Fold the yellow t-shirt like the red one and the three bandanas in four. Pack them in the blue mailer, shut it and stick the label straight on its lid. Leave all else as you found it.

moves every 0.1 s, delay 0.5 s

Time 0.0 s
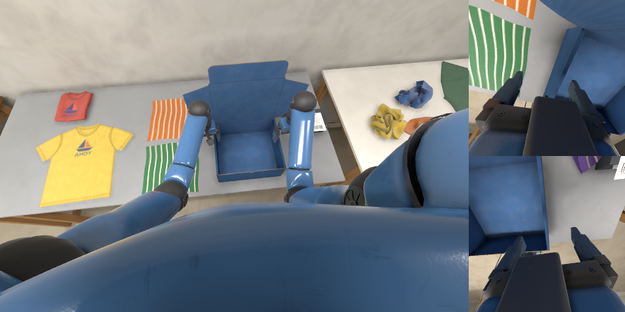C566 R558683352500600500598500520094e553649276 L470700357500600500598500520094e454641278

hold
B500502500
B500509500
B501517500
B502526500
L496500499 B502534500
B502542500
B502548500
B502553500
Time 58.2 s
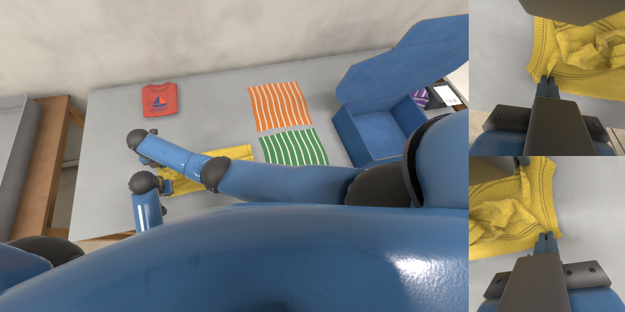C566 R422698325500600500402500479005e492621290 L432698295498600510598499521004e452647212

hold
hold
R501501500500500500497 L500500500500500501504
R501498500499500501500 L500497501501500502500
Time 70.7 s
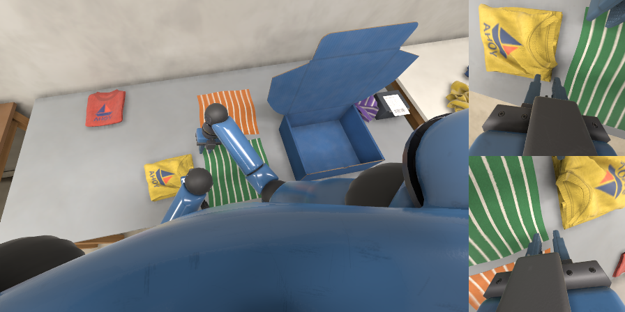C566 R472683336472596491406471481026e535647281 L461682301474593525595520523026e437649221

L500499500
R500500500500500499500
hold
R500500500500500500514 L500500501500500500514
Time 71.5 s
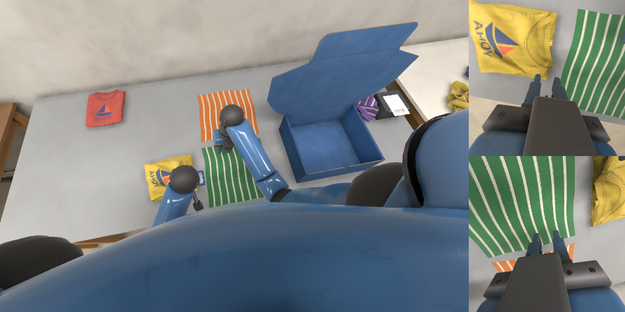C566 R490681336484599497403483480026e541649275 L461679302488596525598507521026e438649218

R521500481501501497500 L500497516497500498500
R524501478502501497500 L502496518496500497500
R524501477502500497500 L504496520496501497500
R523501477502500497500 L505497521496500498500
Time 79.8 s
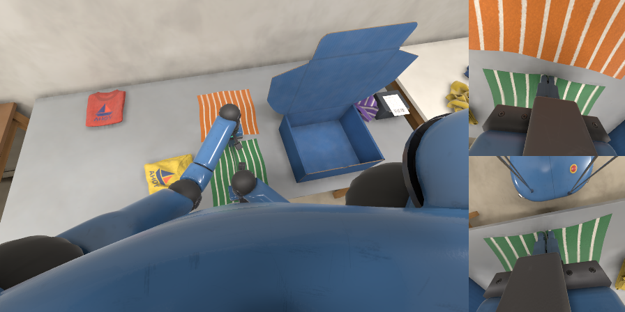C566 R508698290500600500402500481007e573647244 L498699352500600500598500518002e465638279

hold
R500502500
hold
hold
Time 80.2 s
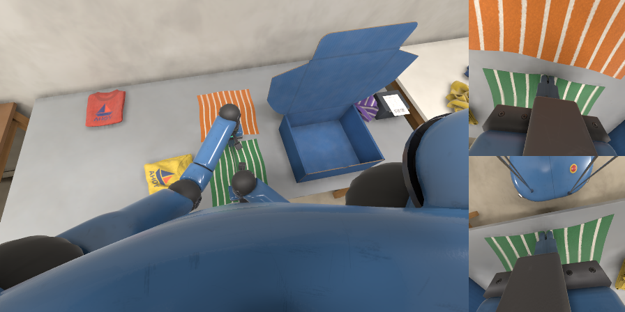C566 R508698290500600501402500481002e573647243 L498698352500600500598500518002e465639279

R500503500
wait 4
R500502500
hold
hold
R500501500500500500497 L499502500500500500505
R499499500 L498500499
R498495500 L497496499
R496490499500501501505 L496491499
R494487498501501503500 L494486499501500501500
R492484498502500503500 L492484499502500501500
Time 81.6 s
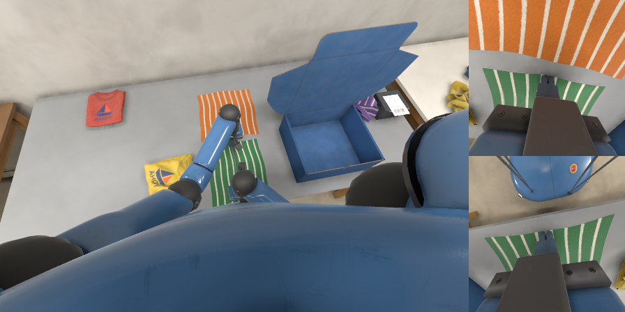C566 R509698290500600501402500481002e573647243 L498699352500600500598500518003e465639279

R491482497502500503500 L490483498502500501500
R489482497502500504500 L489482498503500501500
R488482498503500504500 L488482498503500500500
R487482497503500504500 L487482498502500500500
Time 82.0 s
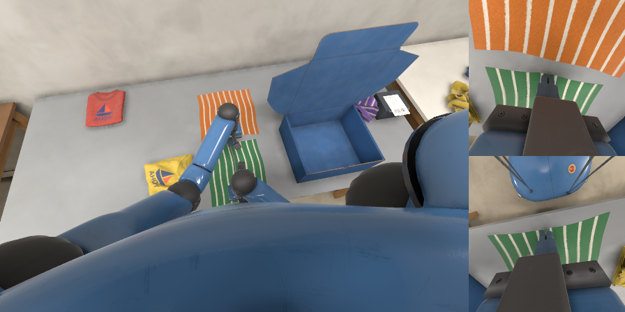C566 R507695289499600501402499482002e573647243 L496696351500600501598500518002e464639278

R486482497502500504500 L487482498503500501500
R486483497502500504500 L487483498503500501500
R486484497502500504500 L485484498503500500500
R485484498502500504500 L484484498504499500500
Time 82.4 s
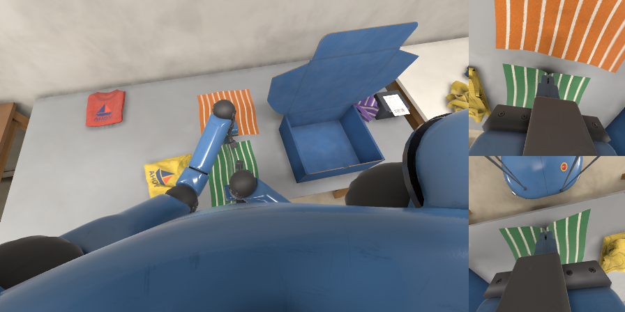C566 R504689288494600504402494482002e574647245 L493689351499600504598500518002e462641275

R485485497502500504500 L485485497504500500500
R484485497502500504500 L485485497503500500500
R484485497501500504500 L484485498503500499500
R484485497501499504500 L484485498503500499500
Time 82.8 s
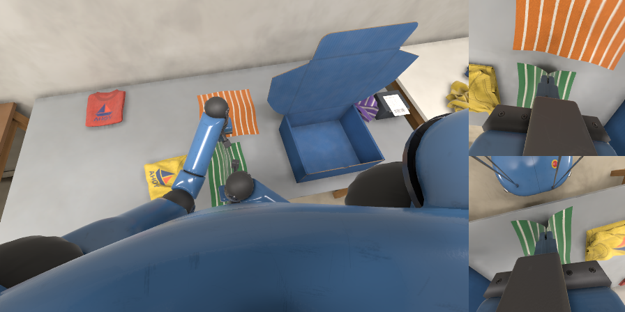C566 R498681287488599508402489482002e572648248 L487681350499600508598500518002e460643272

R484485497502500504500 L484485498504500500500
R485486498502500504500 L485486498504500500500
R490490499501500505500 L490491499
R498497501500500504500 L498497501500500501500
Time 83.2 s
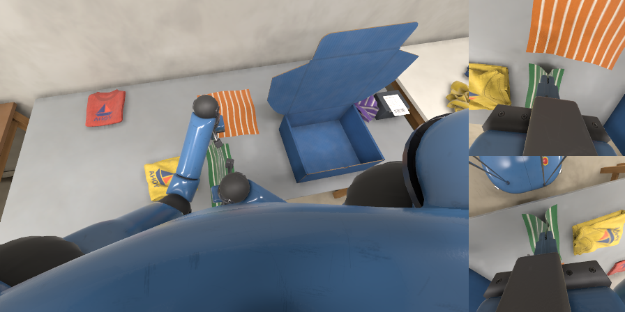C566 R491674286482598511403484481002e569649251 L480674348499599514598498518002e457644269

R508505503499500503500 L507505504498500503500
R514510504 L515511505497500504500
R516513504498499501500 L517513505497500504500
R516515504497499500500 L516514504497499503500
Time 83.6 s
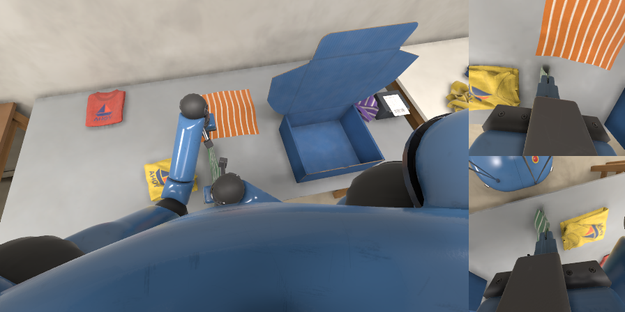C566 R484667285475596514404478480002e564650254 L472667347500598519598496518002e454645267

R515515503 L514515503497499502500
R515515502498500500500 L514515503497500502500
R515516503497500500500 L514516503497500502500
R515516503497499500500 L515516504498500502500
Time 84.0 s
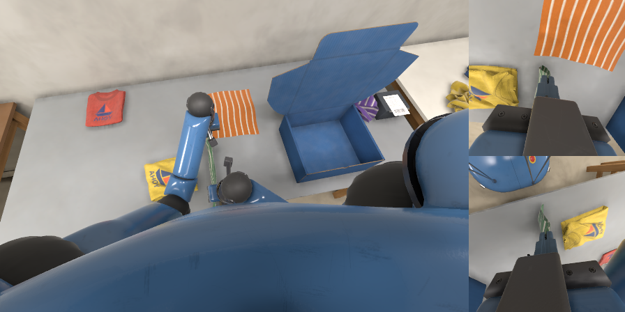C566 R486669286471595513405474481002e569649251 L475669349497599517598500518002e456644269

R515515503497499500500 L515515504498500502500
R515515503498500500500 L515515503497500502500
R515515503498500499500 L515514504497500502500
R515514503497500499500 L515514503497500502500
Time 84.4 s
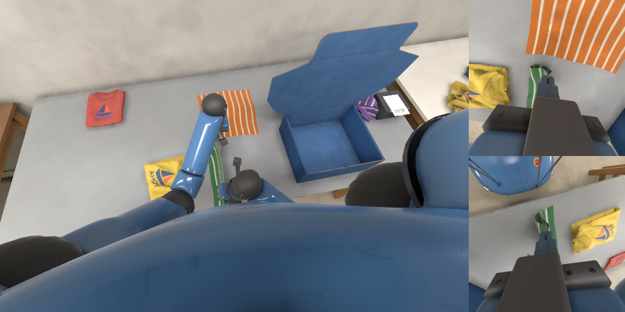C566 R494676288471595509406473481002e575647245 L483677350492599511598506519002e460643272

R516514503 L516514504497500502500
R516514503498499500500 L515514504497499502500
R516514503497499499500 L516513503497499502500
R516514503497500499500 L516513503497500502500
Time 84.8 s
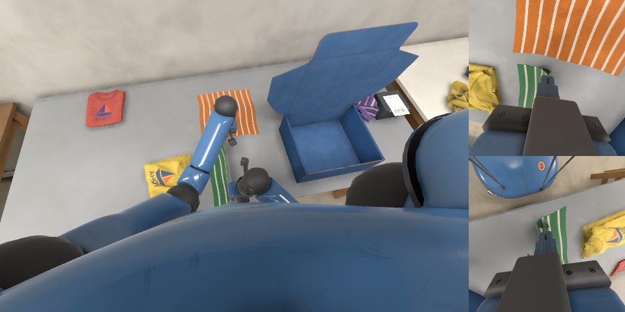C566 R499682289471596505406472481002e577645238 L488683352489599507598510518002e463640276

R515513503498500499500 L515512504498500502500
R514511503498500499500 L514511503498500501500
R512509502498500500500 L511509502498500501500
R509507501 L509507502
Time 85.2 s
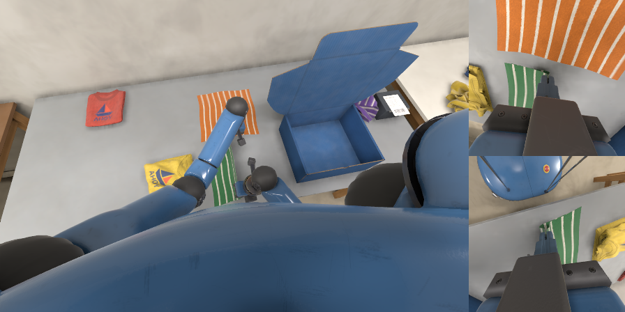C566 R507690291472596500406472482002e576643232 L496690353485599501597515519002e468636281

R506504501499500499500 L506504502499500500500
R503503501 L503502501
hold
R501500500
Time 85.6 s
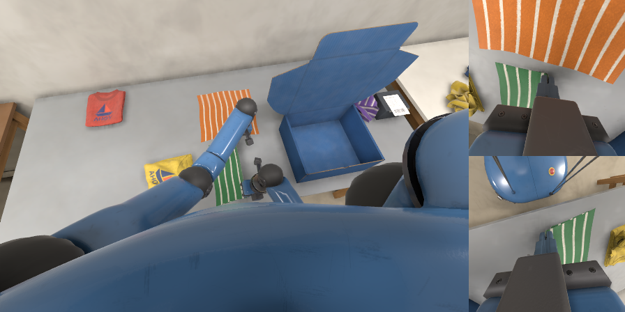C566 R513695292473596497405473483002e572643227 L502695355483598497597518518002e474631286

L500500500
L500500500500500501500
hold
hold
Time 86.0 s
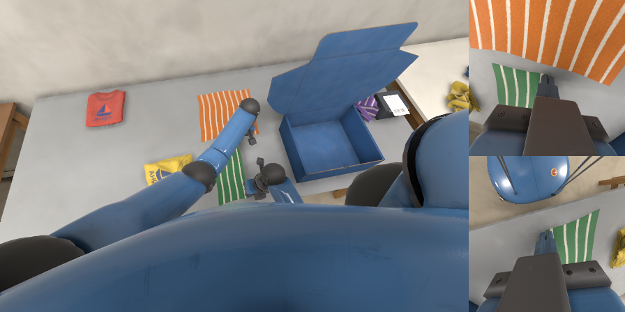C566 R516697293473596496405473483002e570643225 L505697355482598495597519518002e476628289

R500499500500500500520 L500499500500500500520
hold
R500498499 L500498500
R500498499
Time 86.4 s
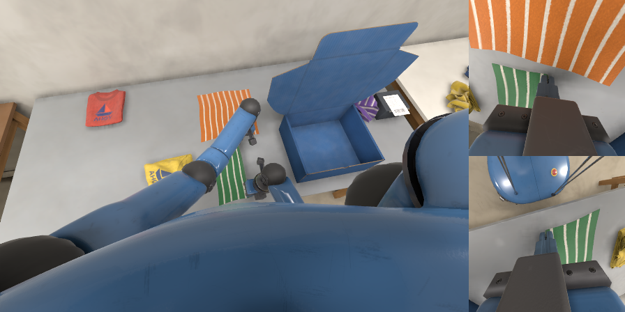C566 R516697293473596496405473483002e570643225 L505697355481598496597519518002e476628289

R500498500 L500498499
R500496501 L500496500
R503487502500500499500 L503487501500500498500
R506478503500501497500 L505479501501501496500
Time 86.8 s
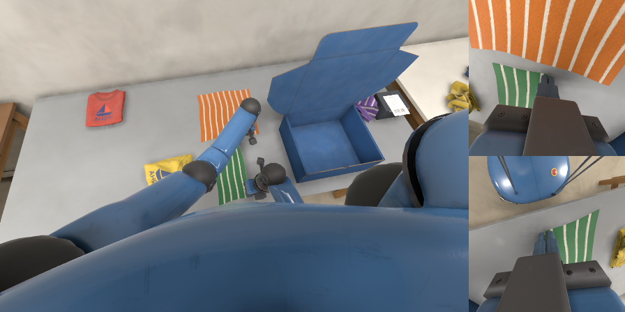C566 R516697293473596496405473483006e570643225 L505697355481598495596519518002e477628289

R506483503500506496500 L502483500501507495500
R504492503498512497500 L497490498500513495500
R503496504497515498500 L490494494500515496500
R503497506498516498500 L486494492500516496500
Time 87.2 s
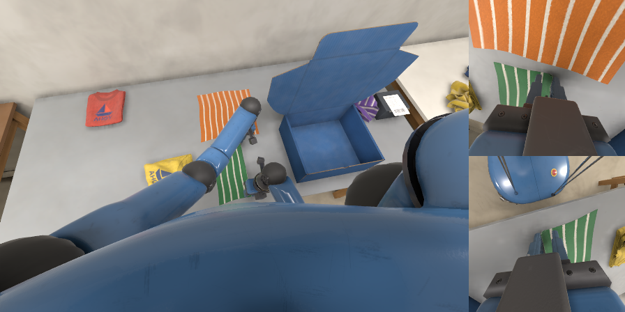C566 R516696293473596496405473483022e570643225 L505696355481598496597519518022e476628289

R503497507498516498500 L482495490499516496500
R502497508497516498500 L479495489500516496500
R502498510497516498500 L478495487500516496500
R502498510498515498500 L479495486500516495500
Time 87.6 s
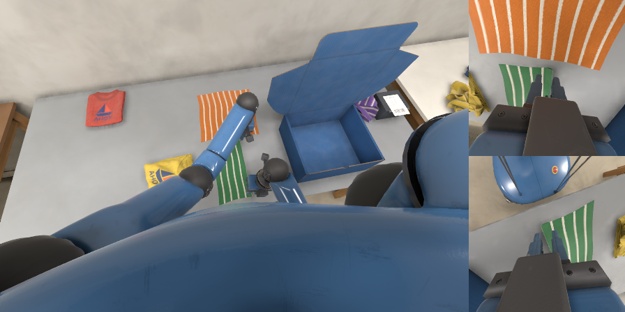C566 R519689295477597497403477496022e569643226 L505689355489599498599512505022e474631287

R501498510498515498500 L480496487500515495500
R500499510497516498500 L483497487499516496500
R499499510497516498500 L486498487500516497500
R498499510498516498500 L490500488500516497500
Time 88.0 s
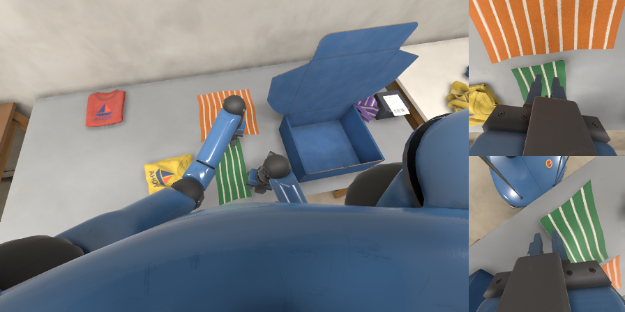C566 R520688298480598498404480520022e567644228 L497686350495600501598505480022e467638280

R497500510498516498500 L492501488500516498500
R497501510497516499500 L494501487501516499500
R496501512497516499500 L495501486502516499500
R495501513498516498500 L495502484501516499500
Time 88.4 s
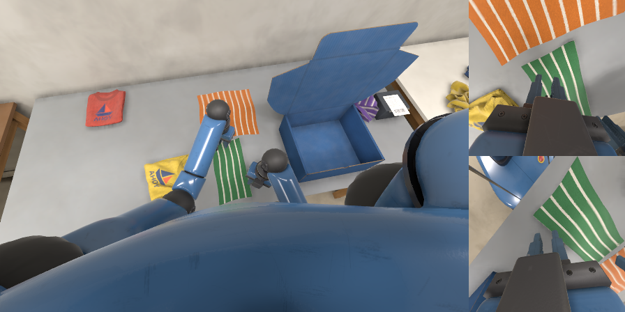C566 R520687302482598499411485543022e565646232 L489685345502600501590498457022e460643272

R494501513498516498500 L496503483501516499500
R493502514497516498500 L497503482501516499500
R492502515497516498500 L498504481501517499500
R492502516498516498500 L499505480502517499500
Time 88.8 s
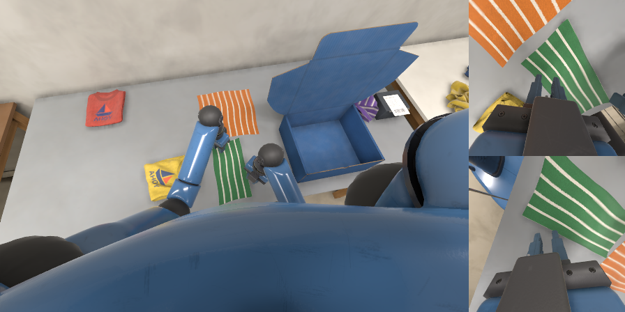C566 R519687307484599499424489565022e562648237 L485685339505600501577497436022e457645266

R491503516498516499500 L500506479502516499500
R491503516498516499500 L501506478501515499500
R491503515498514498500 L502505480501514499500
R492503513498512498500 L502505483501513499500
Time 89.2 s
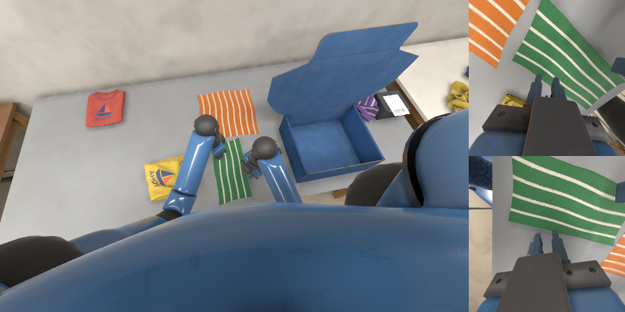C566 R517688312487599499440493580022e559649244 L484686332507600502561497421022e454648259

R494502510498509499500 L501504488500509499500
R497501506499505500500 L501502493500505500500
R499500502500502500500 L501501497
L501500499500501500500
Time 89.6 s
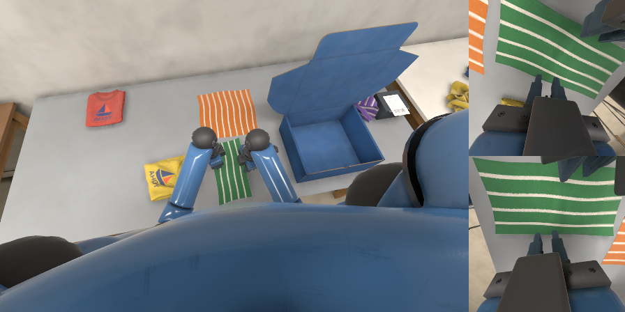C566 R513689320489599498461497592022e555651252 L484689323509600502539498408022e451650249

hold
hold
R500501500500500500523 L500501500500500500523
R500503500 L500503500
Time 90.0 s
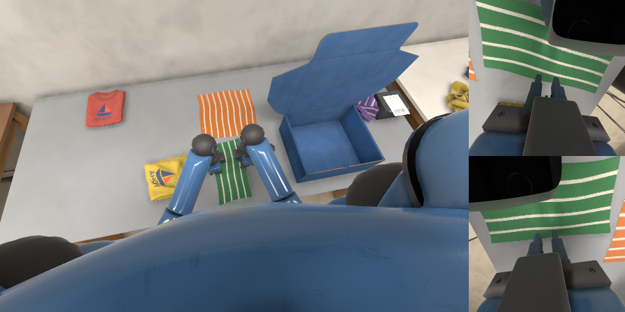C566 R510691324490599497475500597022e553651257 L485690317510599502525499403022e449651244

R500505500 L500505500
R500507500 L500507500
R499509500 L500509501
R499510500 L501510501
R500510501 L501509501
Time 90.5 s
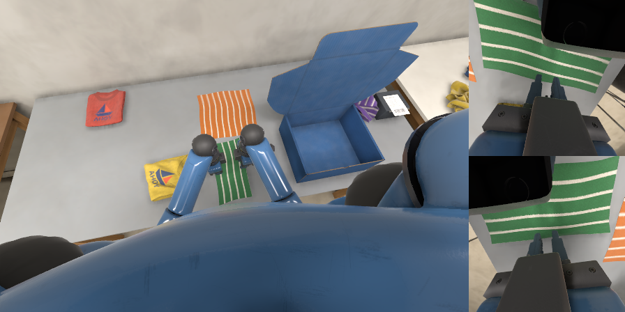C566 R510691324490599497475500597022e553651257 L485691317510599502525499403022e449651244

R500509500 L500508500
R500505500 L500506500
R500503500 L500503500
L500501500
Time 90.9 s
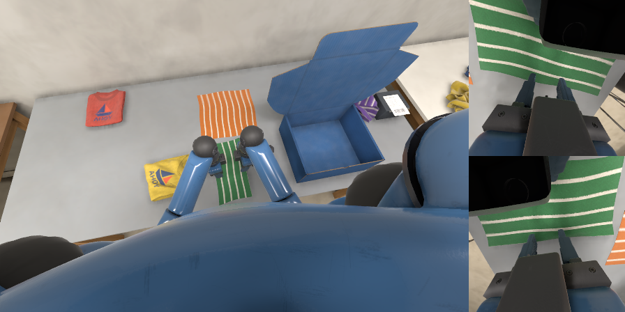C566 R510694324490599497475500597045e553651257 L485694318510599502525499403045e449651244

hold
hold
hold
R500501500 L500501500
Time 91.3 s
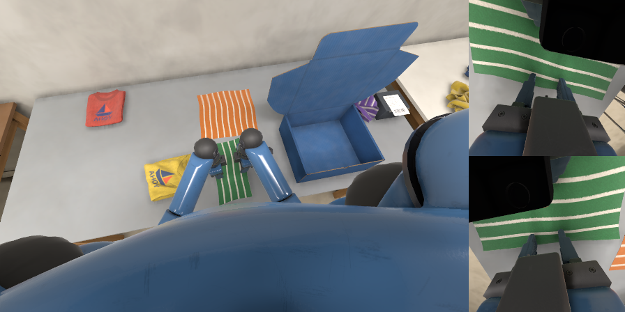C566 R510697324490599497475500597045e553651256 L485697318510599501525499403045e449651244

R499502500 L501502500
R499502500 L501502500
R500503500 L500503500
hold
hold
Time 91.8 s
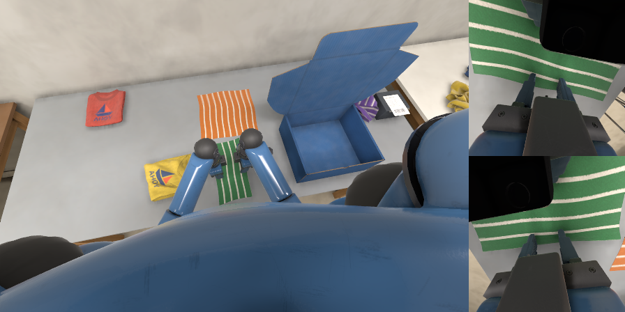C566 R510698324490599497475500597045e553651256 L485698318510599502525499403045e449651244

hold
L500502500
hold
hold
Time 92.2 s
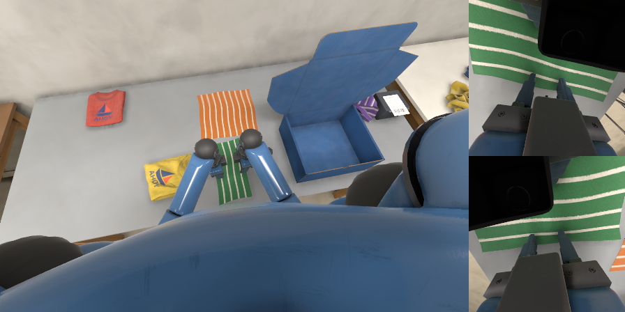C566 R510698325490600498475500597045e553651257 L485698318510599502525499403045e449651244

R500502500500500500497 L500502500500500500497
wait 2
R500503500499500501497 L500503500499500499508
hold
R500502500500500500497 L500502499500500500497
hold
R500502499499500500497
L500503500499500500508
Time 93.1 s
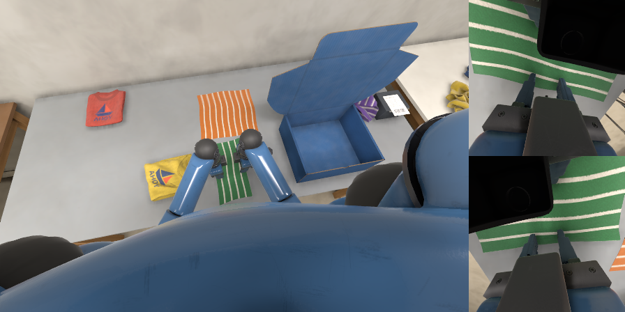C566 R510698325491600498475500597042e553651257 L485698318510599502525500403045e449651244

R500503500500500500497 L500503500499500500497
hold
R500502500499500500497 L500502500
hold
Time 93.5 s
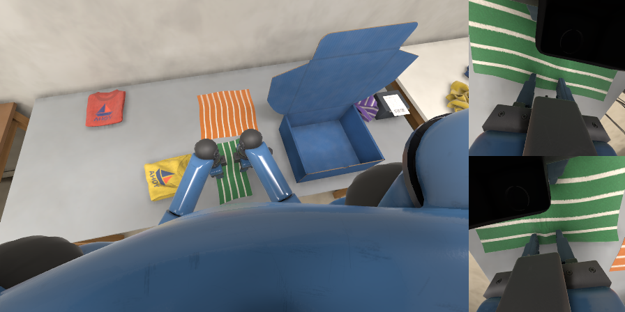C566 R510698325490600498475500597037e553651257 L485698318510599502525500403043e449651244

R500503500500500500497 L500503500500500500497
hold
R500503499499500500497 L500503499500500500497
R500502499
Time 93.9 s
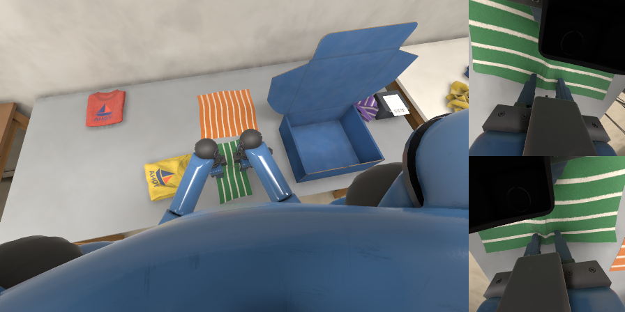C566 R510698325490600498475499597031e553651257 L485698318510599502525499403041e449651244

R500502499499500500497 L500503500499500499497
R500503499
R500503499500500500497 L500502500500500500497
hold
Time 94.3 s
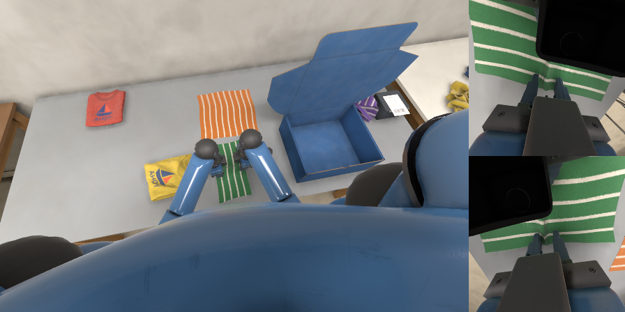C566 R510698325491600498475499597026e553651257 L485698318510599502525500403034e449651244

R501502499499500501497 L500503499500500500497
hold
R500503500499500500497 L500503499499500500497
hold
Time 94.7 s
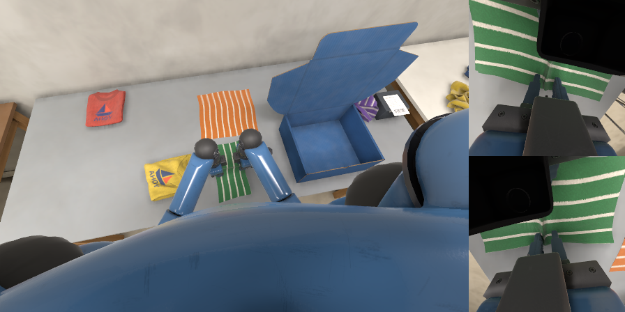C566 R509698325491600498475500597020e553651257 L485698318511599502525499403028e449651244

R500503499500500500497 L499503500500500500497
hold
R500502500499500500497 L500503500500500500497
hold
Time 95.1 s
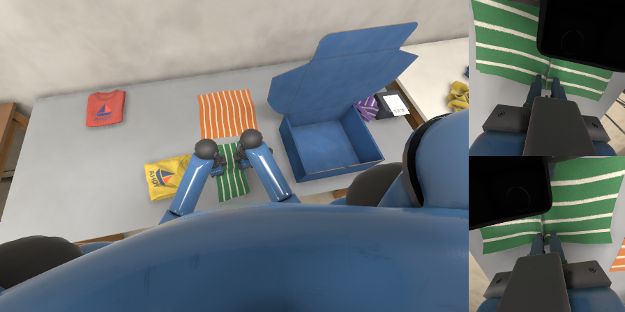C566 R510698325490599498475500597016e553651256 L485698318510599502525500403023e449651244

R500503501 L499503500499500500497
hold
L500503500500500500497
hold
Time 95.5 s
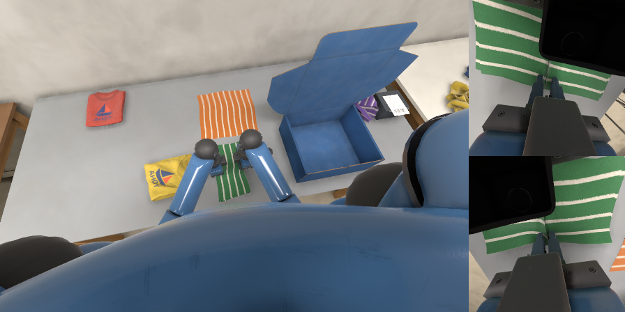C566 R509698325490599498475499597011e553651257 L485698318510599502525500403017e449651244

L499502500500500500497
hold
L500503500
R500502500
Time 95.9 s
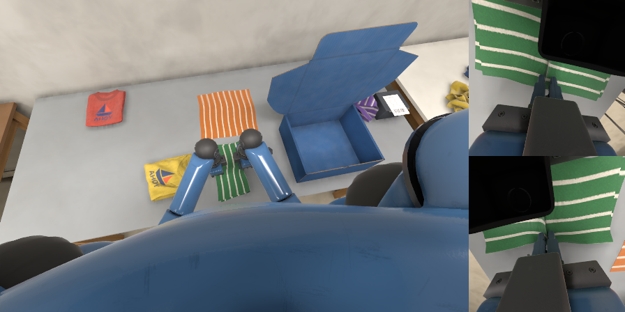C566 R510698325490599497475500597008e553651257 L485698318510599502525499403012e449651244

hold
hold
R500503501
hold
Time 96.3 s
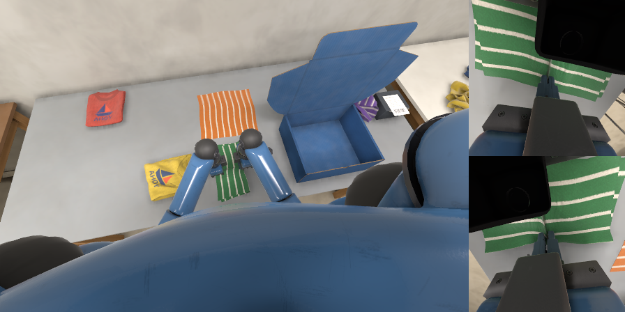C566 R509698325490599497475500597008e553651257 L485698318510599502525500403003e449651244

L500502500
hold
hold
L500503500
hold
R500502500
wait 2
R500502500500500500537 L500502500500500499540
L499502500500500499540
L499502500499500500540
L500502500499500500540
L500501500500500500529
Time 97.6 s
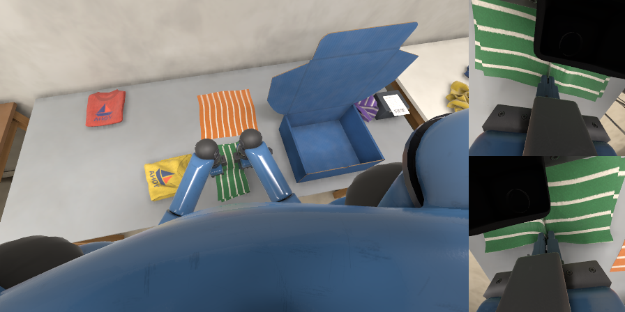C566 R510698325490599497475500597008e553651257 L485698318510599502525500403003e449651244

hold
hold
L500502501
hold
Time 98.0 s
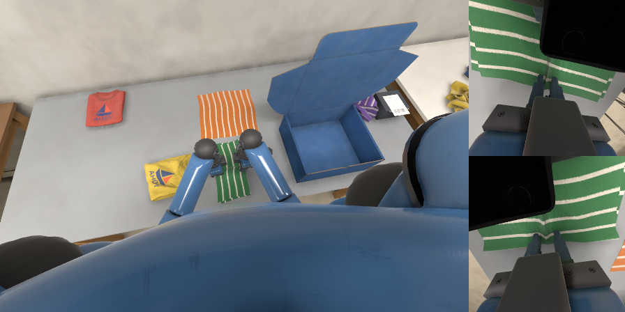C566 R510698325490600498475500597036e553651257 L485698318510599502525499403023e449651244

hold
hold
hold
hold
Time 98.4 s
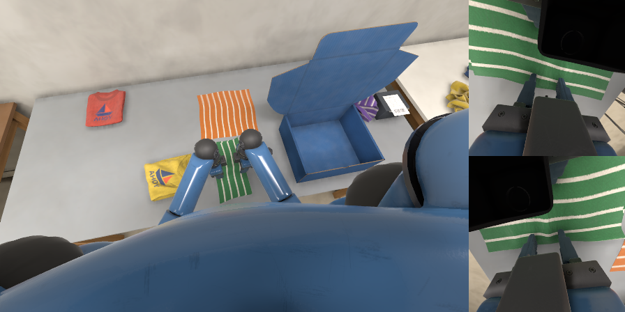C566 R510698325490600498475500597045e553651257 L485698318510599502525499403044e449651244

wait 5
R500498501 L500499500
R500494502 L500495501
R499488504 L499489504500499500500
R498484507500499501500 L498483508
R496484515500498501500 L496484515500498499500
R495487522500498501500 L495488522
R495492526500498501500 L495493526500498499500
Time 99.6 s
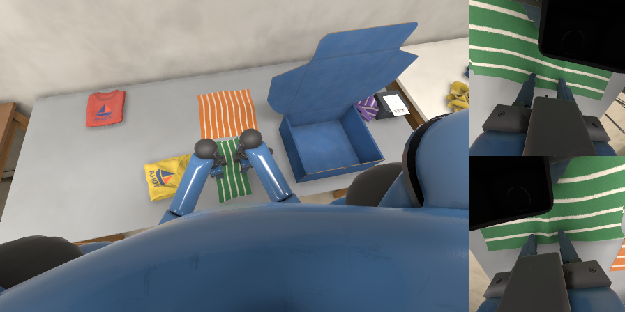C566 R510697325490600497475500597045e553651257 L485698318510599502525499403045e449651244

R495496528500498501500 L495496528500498499500
R494498527500498501500 L496497528500498499500
R495498526 L496498528
R495498527500499501500 L496498527500499499500
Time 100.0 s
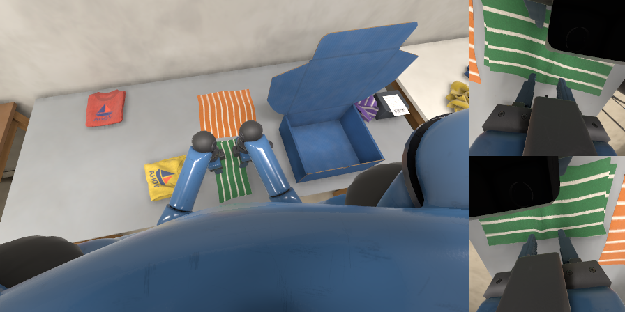C566 R508691330489599497473500596045e551651261 L484691323511599502527499404045e450650248

R495498527 L495498527
R496499525501499501500 L496499525501499499500
R497500521501499501500 L497500521
R497500514 L498500515
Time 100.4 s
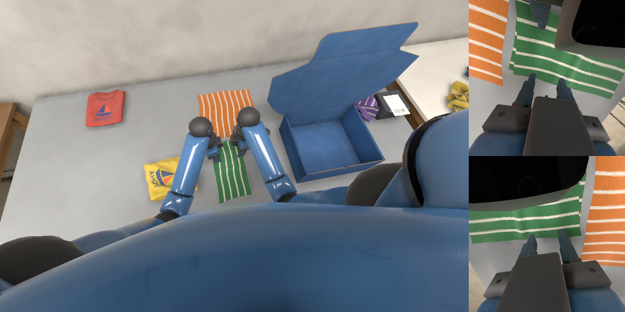C566 R506689341488599497470500596045e546650271 L482689335512599502530498405045e452648257

R498499508 L499499509
R499499504
L500500500500499500500
L500500500
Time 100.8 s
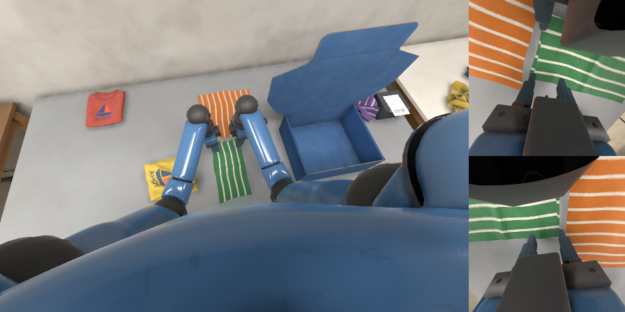C566 R504689351487599497469499595045e542647281 L480689345514599502531498405045e454645267

hold
R500500500500500500497 L500500500500500500497
R500501499500500500496 L500501500500500500496
R500503499 L500503500
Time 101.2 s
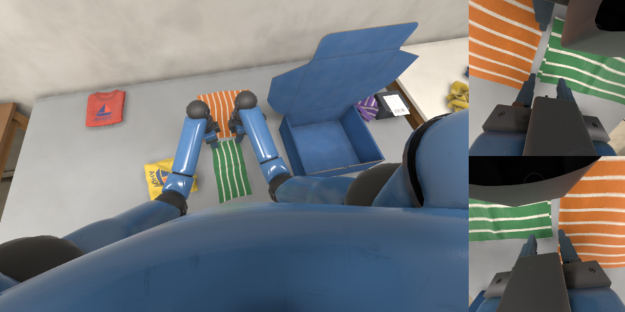C566 R503689356486599497469499595045e541646285 L479689350514599503531498405045e454644271

R500506499 L501505500
R501509499500500500497 L501508500
R501511499 L501511500500500500497
R500512500500500500497 L502512500
R500511500 L502511500500500500497
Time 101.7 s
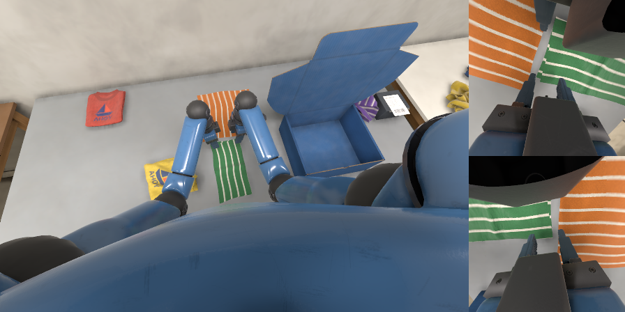C566 R503689356486599497469499595045e541646285 L479689350514599503532498405045e454644271

R500509499500500500497 L501510501
R500506499 L501506501500501500497
R500504500500500500497 L501503500
hold
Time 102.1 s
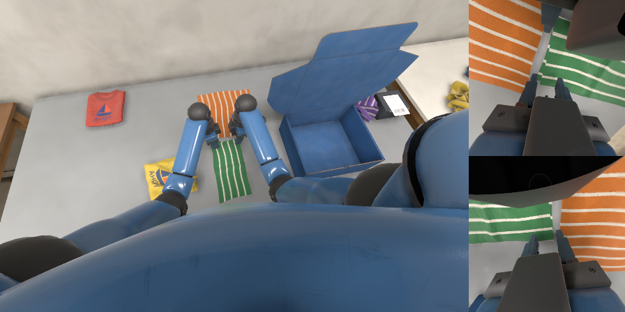C566 R504692356486599497469499595038e541647284 L480692350514599503532498405038e454644271

L500501500
hold
hold
L500499499500499500497
